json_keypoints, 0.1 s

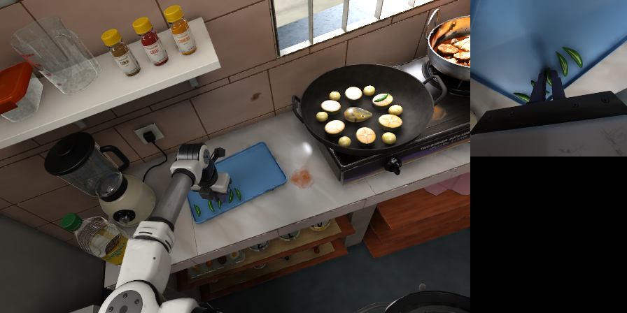R 719 217 670, -1 0 -100, -47 -88 1, 12. Base. Camera 288 102 1382, 62 3 -78, -25 -94 -24
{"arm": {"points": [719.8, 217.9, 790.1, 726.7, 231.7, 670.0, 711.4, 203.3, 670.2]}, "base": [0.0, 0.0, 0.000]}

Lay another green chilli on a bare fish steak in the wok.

{"arm": {"points": [719.8, 217.6, 790.1, 725.8, 229.8, 670.1, 712.3, 204.7, 670.2]}}
